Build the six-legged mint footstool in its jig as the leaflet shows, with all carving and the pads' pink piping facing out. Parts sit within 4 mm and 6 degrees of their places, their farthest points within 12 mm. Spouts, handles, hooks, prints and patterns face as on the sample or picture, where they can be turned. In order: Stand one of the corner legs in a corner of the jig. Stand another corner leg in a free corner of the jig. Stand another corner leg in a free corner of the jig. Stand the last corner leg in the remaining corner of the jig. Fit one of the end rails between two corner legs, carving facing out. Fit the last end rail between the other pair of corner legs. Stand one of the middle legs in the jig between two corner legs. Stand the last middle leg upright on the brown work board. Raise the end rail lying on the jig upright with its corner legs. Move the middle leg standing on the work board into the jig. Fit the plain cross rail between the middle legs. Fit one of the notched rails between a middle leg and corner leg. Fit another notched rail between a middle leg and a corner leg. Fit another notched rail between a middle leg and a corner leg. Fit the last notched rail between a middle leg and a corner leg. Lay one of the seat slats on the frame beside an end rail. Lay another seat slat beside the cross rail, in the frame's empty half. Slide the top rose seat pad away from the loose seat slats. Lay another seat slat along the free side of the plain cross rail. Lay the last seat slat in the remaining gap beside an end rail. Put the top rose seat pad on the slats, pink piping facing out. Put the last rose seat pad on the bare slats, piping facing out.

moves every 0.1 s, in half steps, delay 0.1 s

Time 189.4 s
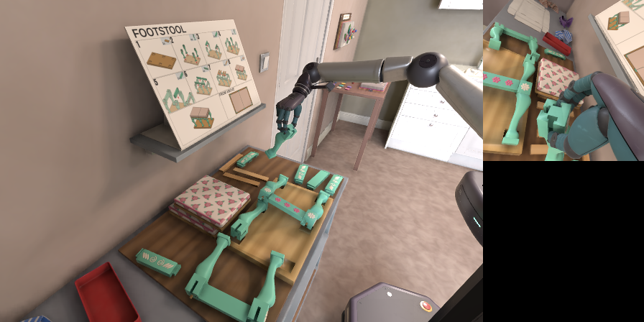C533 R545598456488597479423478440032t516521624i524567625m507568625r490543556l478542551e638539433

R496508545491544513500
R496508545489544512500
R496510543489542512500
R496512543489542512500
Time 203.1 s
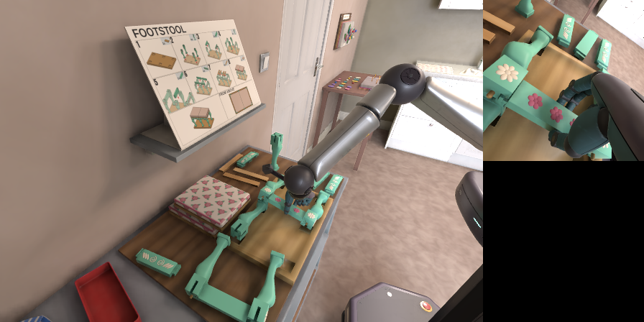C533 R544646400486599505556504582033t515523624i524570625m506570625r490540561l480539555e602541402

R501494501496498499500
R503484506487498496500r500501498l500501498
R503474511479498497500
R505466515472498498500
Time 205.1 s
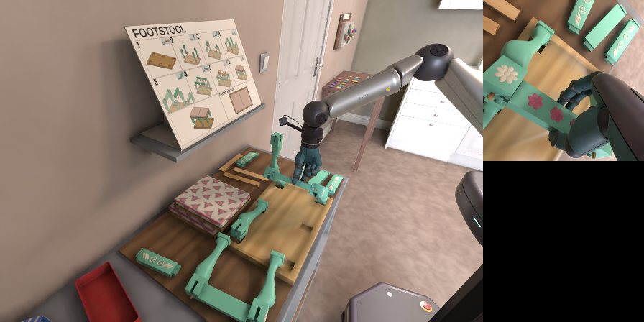C533 R549625410467580450546560565033t515523624i523570625m506570625r490543556l478542551e636533429

hold
R504498498
hold
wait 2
R507492504493498505500
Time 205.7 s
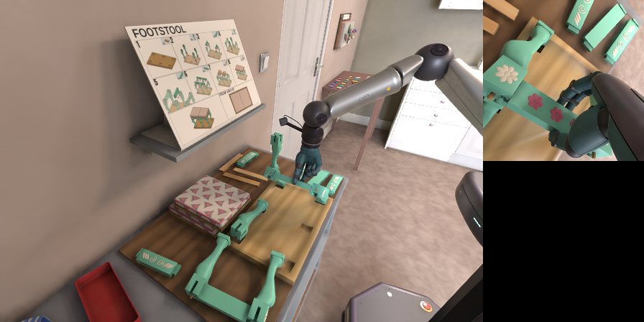C533 R549625410467580450546560565033t515523624i523570625m506570625r490543556l478542551e636533429

R512488511485498511500
R518482519478496515500
R522480523475496518500
R522478526472498518500
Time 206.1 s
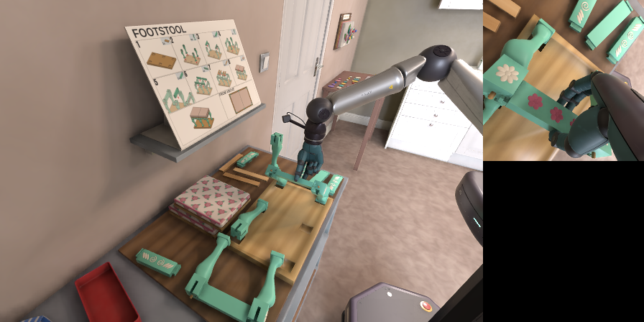C533 R550623412463573442542568560033t515523624i523570625m506570625r490543556l478542551e641534432

R523480529471498520500
R521480530471500520500
R521484530471500520500
R523486529471500520500
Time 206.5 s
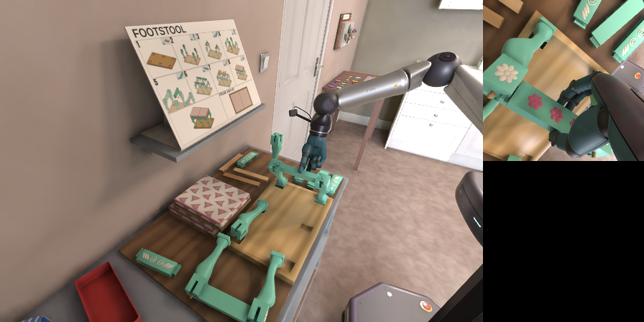C533 R553620416458560432534580550033t515523624i523570625m506570625r490543556l478542551e653540439

R523490529473500521500
R520492526475500518500
R516494520479500514500
R510496512486500509500
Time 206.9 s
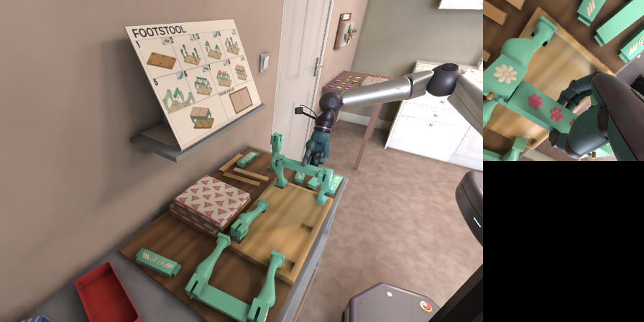C533 R556617421452543424525590535033t515523624i523570625m506570625r490543556l478542551e663549443

hold
hold
hold
hold
hold
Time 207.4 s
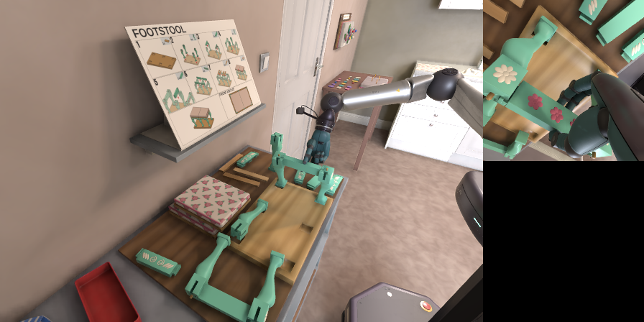C533 R557617422450536421521593530033t515523624i523570625m506570625r490543556l478542551e666552444

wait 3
R507498507493500505500
R513500515488502508500
R518500522482502511500
R518500522484500512500
R512500516489500509500
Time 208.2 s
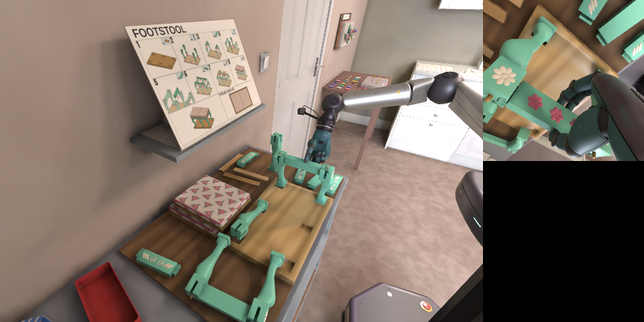C533 R559617424449530420518595524033t514523624i523570625m506570625r490543556l478542551e669556445

R506500508493500505500
hold
Rt504528492
hold
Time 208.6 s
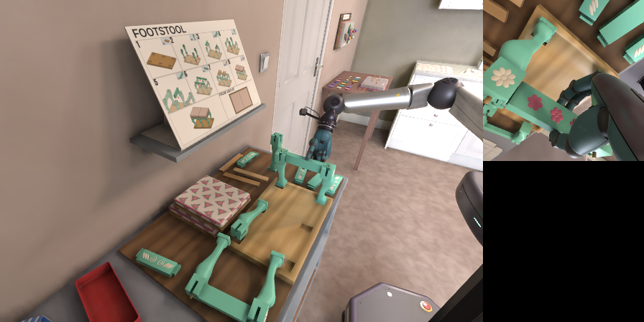C533 R560617426448524418514597519033t514523624i523570625m506570625r490543556l478542551e671560446

hold
R497494494500500497500
R491492492498500493500
R490490493500500492500
R491490498498500493500
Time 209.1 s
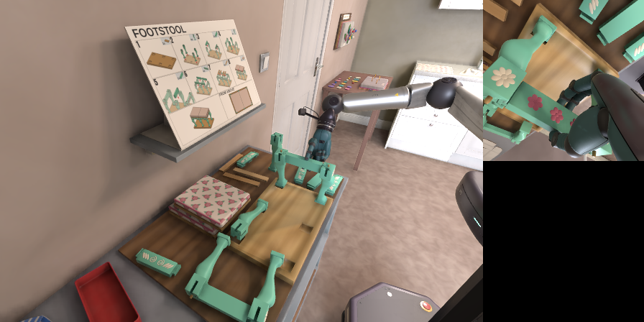C533 R559616426448525418516597519033t514522624i523570625m506570625r490543556l478542551e670560446

R496490499498500496500
R497492500497502497500
R496494499494502500500
R497498497493500502500
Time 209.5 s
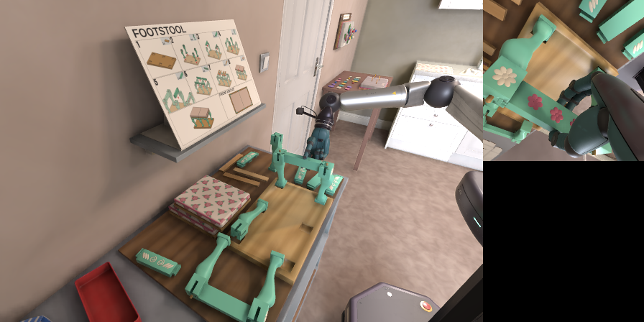C533 R558615426449525418519597518033t515523624i523570625m506570625r490543556l478542551e668559446

R498500496493500505500
R501500496493500505500
R501500496492500506500
R501500496492500506500
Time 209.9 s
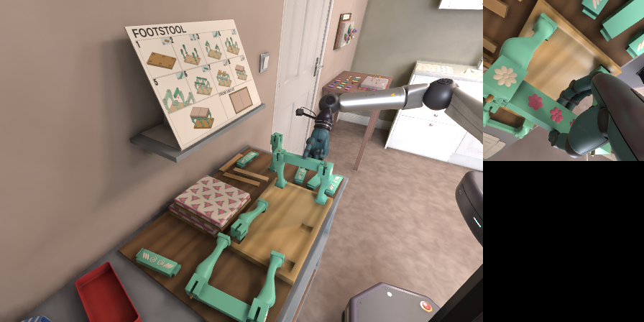C533 R558615426448521417517598513033t515522624i523570625m506570625r490543556l478542551e668561446

hold
R500498497
hold
hold
hold
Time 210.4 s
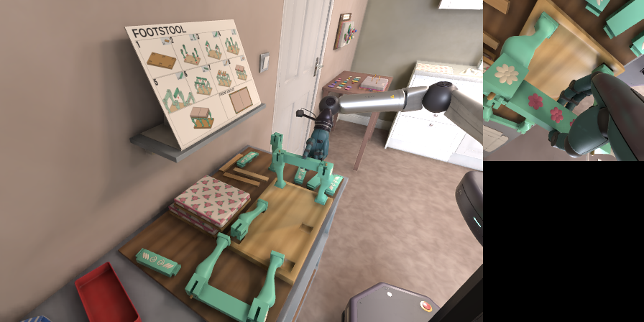C533 R558615426448517416515598510033t515522624i523570625m506570625r490543556l478542551e668563446

R504500498501500501500
R507502498504498504500
R508504497506498505500
R508504497506498505500
R508504497507498504500t504528491m500487496
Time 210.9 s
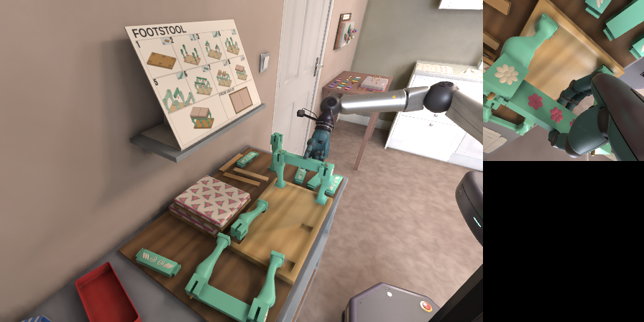C533 R558616426448518416514598512033t515522624i523570625m506570625r490543556l478542551e669563446

R510504498507498504500
R511502502503498506500
R512502508496500507500
R512504511492500506500
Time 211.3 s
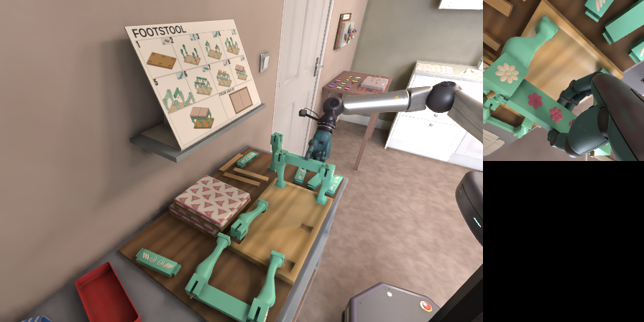C533 R560616426448519416511598516033t516522624i523570625m506570625r490543556l478542551e671563446

R512504514492500506500
R512504514492500506500
R512504514492500506500
R513504515492500506500
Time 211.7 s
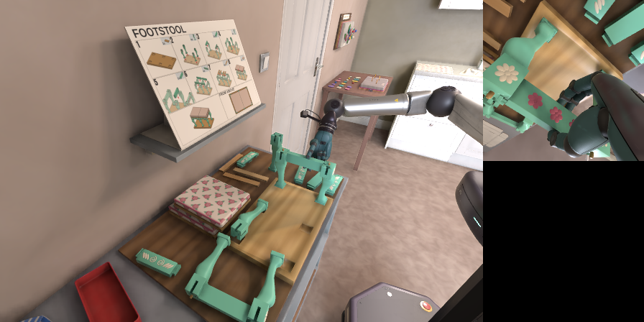C533 R562617428448512416507599511033t516522624i524570625m507570625r490543556l478542551e674567446

R512502514493500505500
R509502508t501528491
hold
hold
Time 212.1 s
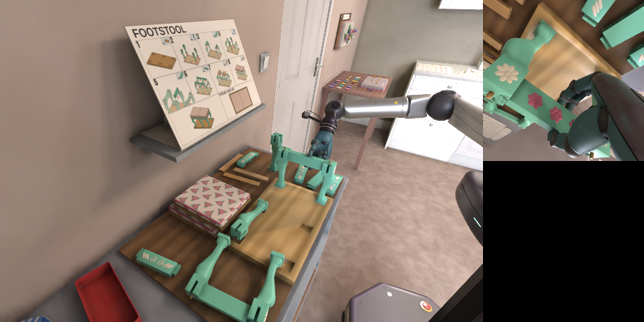C533 R563617431447508415504600507033t516522624i524570625m507570625r490543556l478542551e676571446

hold
R503502497501500501500
R503506497
R503508497502500504500
R501508496
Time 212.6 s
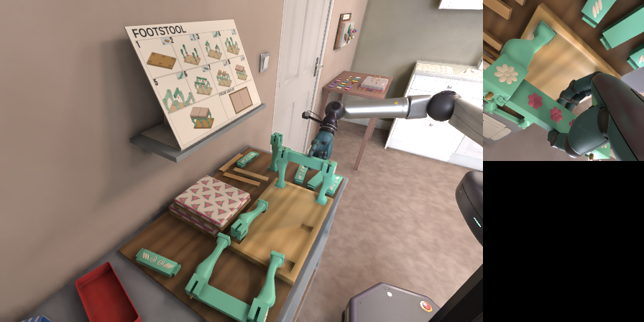C533 R563618431447508415503600507033t516522624i523570625m507570625r490543556l478542551e676571446

hold
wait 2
R503500497
R503496497
R501492499500500500500
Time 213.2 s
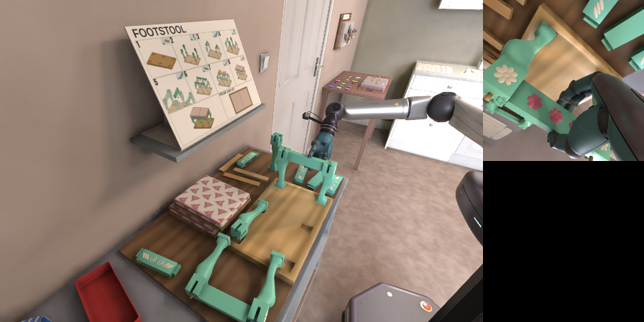C533 R563618431447507415502600507033t516520624i523568625m506568625r490543556l478542551e676572446

R500490497t501531491i499489498m500490497
hold
hold
Rt501528491i498486496m499486495
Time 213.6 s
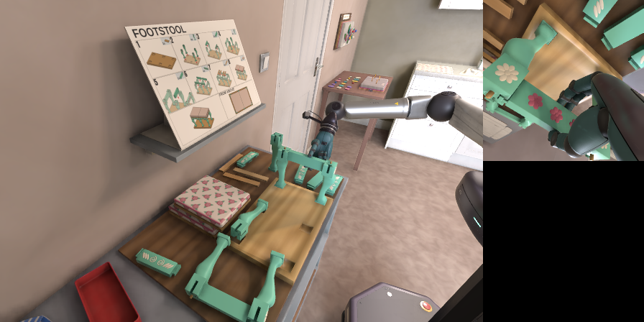C533 R563618431447507415502600507033t515522624i524570625m507570626r490543556l478542551e677571446

hold
hold
R501494499t501524492i499487496m499487495
R501492499t501522494i499488497m499488496
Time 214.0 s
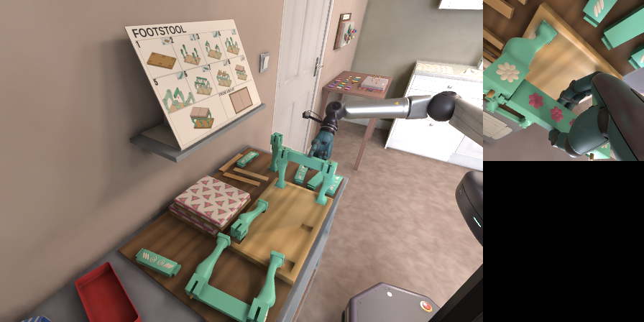C533 R563617431447507415502600507033t515523624i523571625m507571626r490543556l478542551e677571446

R501490499t501521494
Rt501521495i499490498m500489497
Rt501520495m500490497
Rt501519495
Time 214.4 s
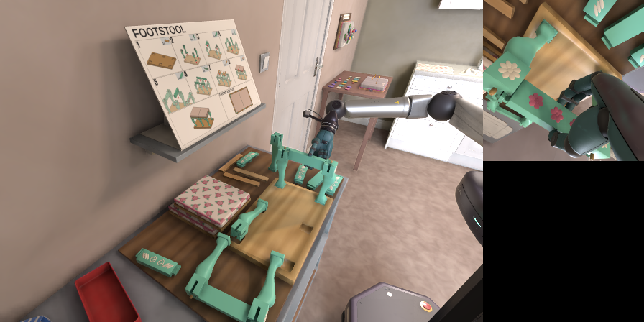C533 R563616431447507415502600507033t515522624i523571625m506571626r490543556l478542551e677571446

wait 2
R501502499i499490498
R503506497t500518496
R501508496
R500508497
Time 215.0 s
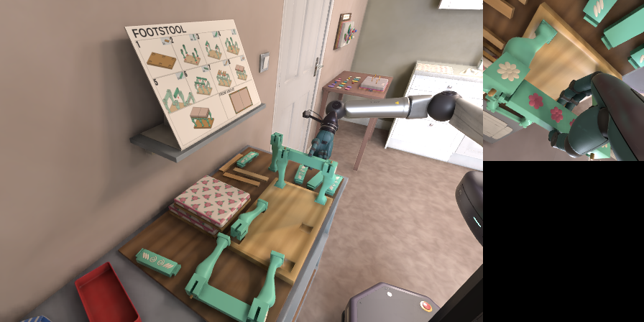C533 R563617431447507415502600507033t515523624i523571625m506571626r490543556l478542551e677571446

R500508497
R501510499
R503508497
Rt500520495i499493498m500493497
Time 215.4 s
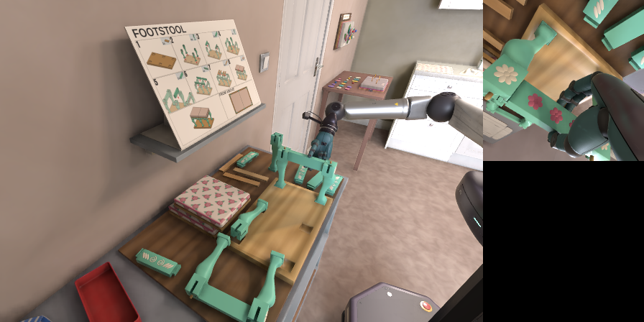C533 R563618431447507415502600507033t515521625i523569625m506569626r490543556l478542551e676572446

hold
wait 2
R501498499t500511498i500497499m500497499
R501494499500500500500t500499500i500501500m500500501
Rt500498500i500502500m500502500
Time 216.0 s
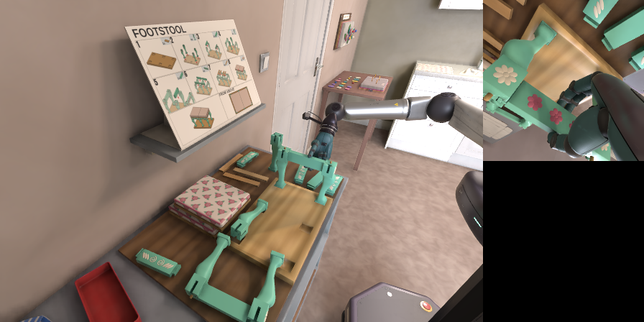C533 R563618431447507415502600507034t515520625i523569625m506568625r490543556l478542551e676572446

Rt500496500i500504500m500504500
Rt500489499i500512500m500513499r500499502l500499501
Rt500491499i500514500m500516499r500497504l501497503
Rt500494500i500509501m500510500r500498506l501498505
